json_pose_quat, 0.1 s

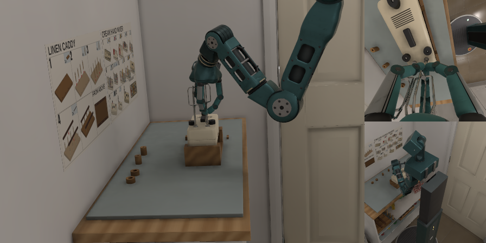R 433 -157 180, 5 -6 -100, -65 76 -8, 2, tips 0 -10 151, 7 4 150, -7 4 150. Base. Camera 311 1291 527, 13 -96 -25, -99 -12 -8
{"arm": {"position": [0.433, -0.157, 0.180], "rotation": [0.011, -0.344, 0.938, -0.039], "gripper": 0.002, "thumb": [0.000, -0.010, 0.151], "index": [0.007, 0.004, 0.150], "middle": [-0.007, 0.004, 0.150]}, "base": [0.000, 0.000, 0.000]}

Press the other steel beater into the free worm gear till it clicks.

{"arm": {"position": [0.433, -0.157, 0.179], "rotation": [0.011, -0.344, 0.938, -0.038], "gripper": 0.000, "thumb": [0.000, -0.005, 0.148], "index": [0.002, 0.002, 0.147], "middle": [-0.002, 0.001, 0.147]}}
